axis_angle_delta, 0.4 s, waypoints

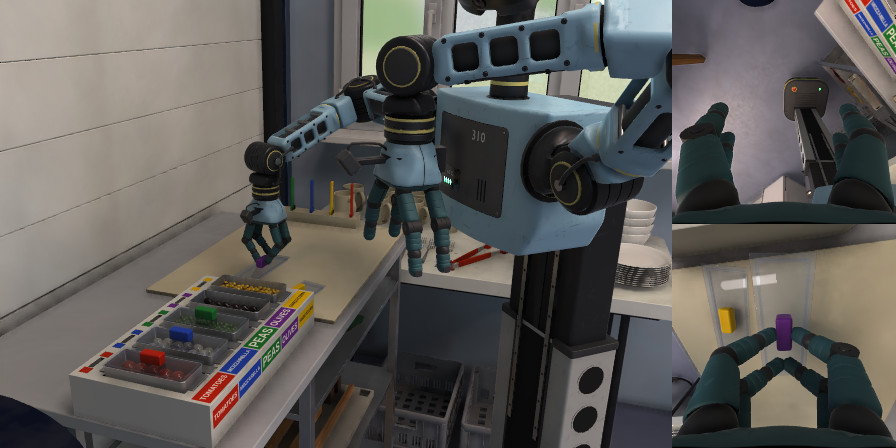R 354 -422 93, 0 0 -100, 69 -72 0, 11, tips 18 -13 130, 19 14 131, -19 6 128, -19 -6 127. L 347 220 338, 0 0 -100, 0 -100 0, 112, tips 19 66 131, 19 -66 131, -19 -66 131, -19 66 131. Base. Camera 703 899 619, -34 -88 -32, -93 36 1

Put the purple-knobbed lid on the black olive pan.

right position: 3.9 7.3 6.4; rotation: 0.00 0.00 -1.00 28.3; gripper: 0.0; thumb: 0.0 1.0 -0.4; index: 0.0 -1.7 -0.8; middle: 0.0 -0.6 -0.3; ring: 0.0 0.6 -0.3
left position: 0.0 0.0 0.0
base: 0.0 0.0 0.0
